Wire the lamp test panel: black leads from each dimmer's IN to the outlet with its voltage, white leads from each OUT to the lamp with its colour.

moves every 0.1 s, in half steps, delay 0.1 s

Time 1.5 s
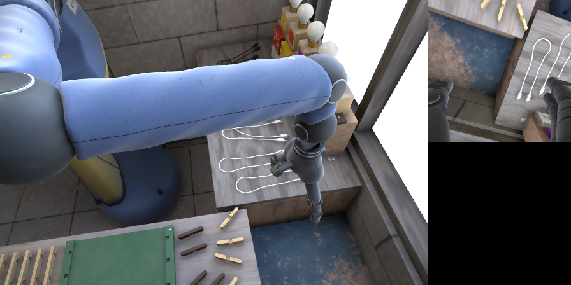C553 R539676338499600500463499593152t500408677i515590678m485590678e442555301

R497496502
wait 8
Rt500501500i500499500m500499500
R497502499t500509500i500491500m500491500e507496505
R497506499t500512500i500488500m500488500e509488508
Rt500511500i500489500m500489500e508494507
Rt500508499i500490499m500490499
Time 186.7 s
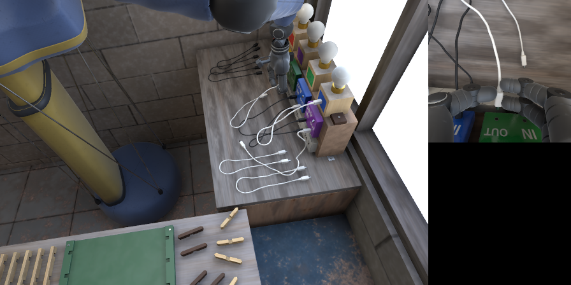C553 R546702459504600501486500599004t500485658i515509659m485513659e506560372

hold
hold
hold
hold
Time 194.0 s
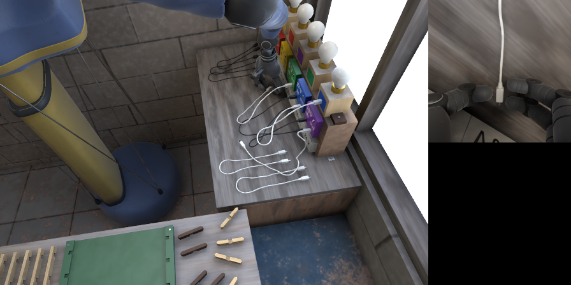C553 R538725481505600505431500573020t500478659i515520660m485521660e510573393

R497508499
hold
Ri500501501
hold
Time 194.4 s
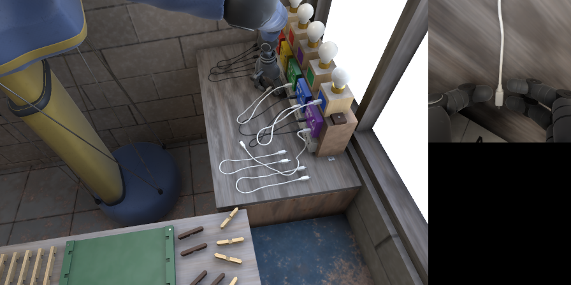C553 R538726481505600505431499573020t500478659i515520659m485521660e510574393

Rt500505500i500497501m500496500
Ri500496501m500495500
R497498502t500505500
Rt500504500i500496501m500495500
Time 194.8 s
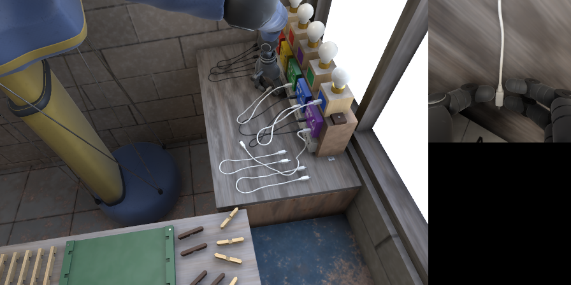C553 R538726481505600505431499573012t500483659i515517659m485517660e510574393

Ri500496501m500495500
Rt500498500i500496501m500499500
Ri500496501m500501500
Ri500495500
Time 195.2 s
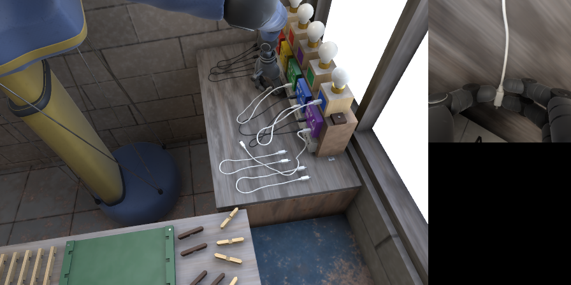C553 R538726481505600505431499573009t500483659i515513660m485515661e510574393

Ri500495501
Ri500495501
Rt500504498i500499499m500497498
R499500498t500511495i500494496m500491496
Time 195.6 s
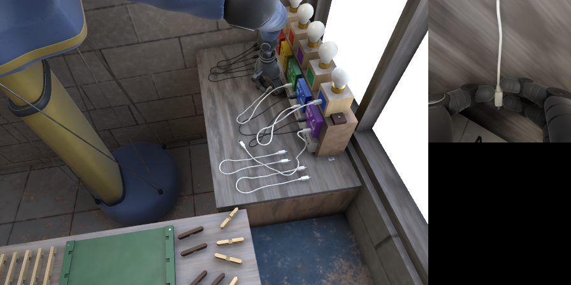C553 R538726481505600505431499573008t500482659i515508660m485516660e510574393

Rt500517491i500489493m500486493
Rt500518489i500487492m500485492
Ri500486492
hold
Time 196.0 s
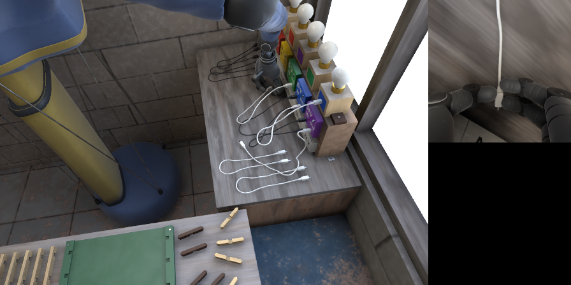C553 R538727481505600505431500573004t500485658i515509659m485514659e510574393

hold
R497498502
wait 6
R496488500
R495476499
R492454498
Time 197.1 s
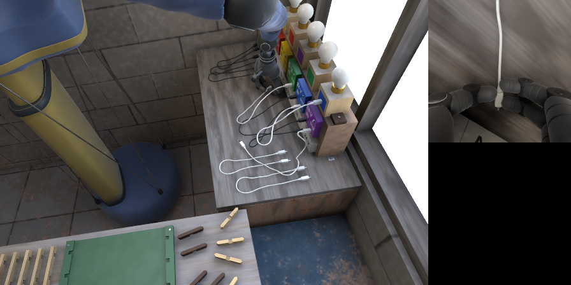C553 R537725481505600505431500573004t500485658i515509659m485514659e510574392

R487434498500502500500
R483412494500506500500
R479400487498512501500
R476398479499520503500e498450457
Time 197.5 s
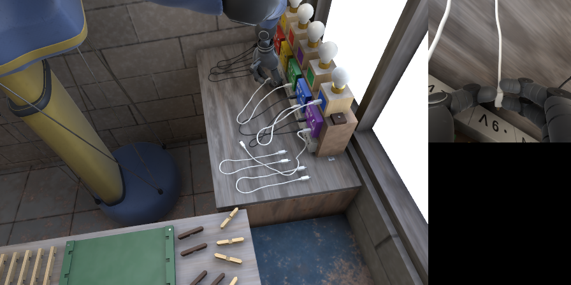C553 R534708479505600505435500576004t500485658i515509659m485514659e510565384

R478396469499528503500e494448450
R477400456498534501500e488454442
R480404449498538501500e482458437
R483412438499540503500e477460432
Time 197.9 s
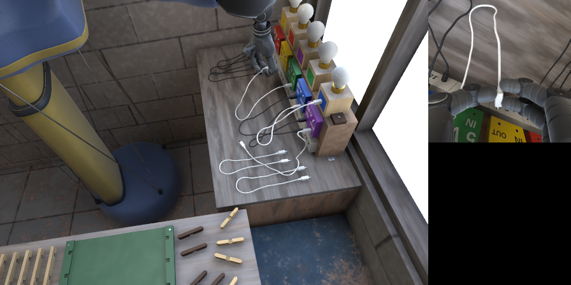C553 R530687470506600504454500589004t500485658i515509659m485514659e507554371

R489418433499538503500
R505432424498534501500
R519446417497532502500
R542464416498524504500e470480439
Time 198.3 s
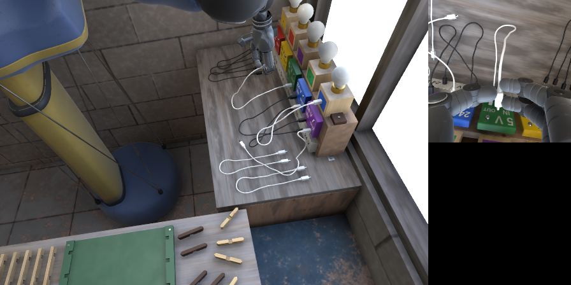C553 R531672454507600502479500598004t500485658i515509659m485514659e500547355

R560480419499516503500e475486452
R572494433
R575504450499504498500
R567510473
